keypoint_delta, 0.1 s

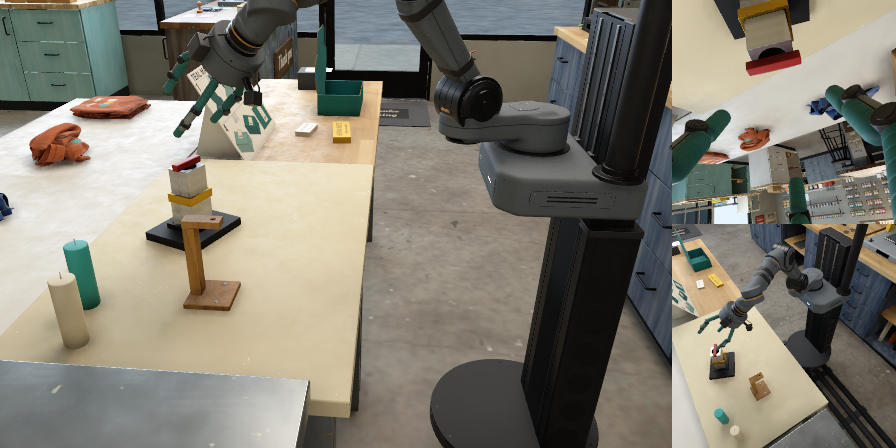R -283 306 1076, -62 71 34, -11 35 -93, 103. Base. Camera 566, 0 45 89, 100 0 0

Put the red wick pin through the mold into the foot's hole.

done
